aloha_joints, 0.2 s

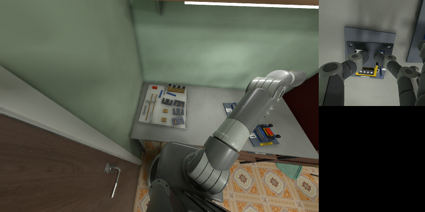R joints 25 65 -32 51 7 84 88, 634 -458 124, 0 1 -100, -96 -29 0, 8, tips 0 -18 176, 30 95 176, 0 13 178, -30 95 176. Torso joints 831. Base. Camera 7 172 836, 52 13 -85, 24 -97 0
[0.438, 1.131, -0.562, 0.899, 0.114, 1.468, 1.531, 0.06, 0.000, -0.018, 0.176, 0.030, 0.095, 0.176, 0.000, 0.013, 0.178, -0.030, 0.095, 0.176, 0.831, 0.000, 0.000, 0.000]

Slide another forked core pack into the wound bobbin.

[0.454, 1.167, -0.574, 0.851, 0.126, 1.475, 1.588, 0.00, 0.000, -0.007, 0.171, 0.030, 0.095, 0.176, 0.000, -0.003, 0.171, -0.030, 0.094, 0.176, 0.831, 0.000, 0.000, 0.000]
